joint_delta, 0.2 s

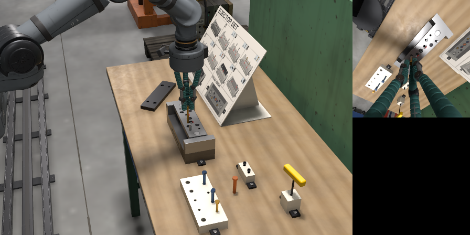R joints -2 -14 59 73 -15 56 7, 663 130 163, 1 0 -100, 11 99 0, 11. Torso joints 940. Base. Camera 336 -1077 966, 19 80 -56, 97 -25 -2

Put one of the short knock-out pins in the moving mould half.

R500503519491504488501497
